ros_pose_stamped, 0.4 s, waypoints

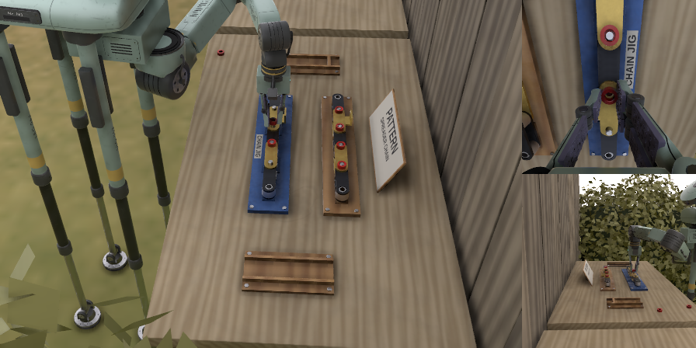R 525 -2 84, 0 0 -100, -99 -15 0, 20. Base. Camera 777 -1319 1125, -16 71 -68, 98 21 -1
pose: {position: {x: 0.5253, y: -0.0020, z: 0.0844}, orientation: {x: 0.758, y: -0.652, z: 0.001, w: 0.000}}
gripper: {position: 0.0201}
base: {forward: 0.0000, left: 0.0000, turn_left: 0.000}

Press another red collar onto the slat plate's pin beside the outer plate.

pose: {position: {x: 0.5252, y: -0.0016, z: 0.0746}, orientation: {x: 0.758, y: -0.652, z: 0.001, w: 0.000}}
gripper: {position: 0.0103}
base: {forward: 0.0000, left: -0.0004, turn_left: 0.000}
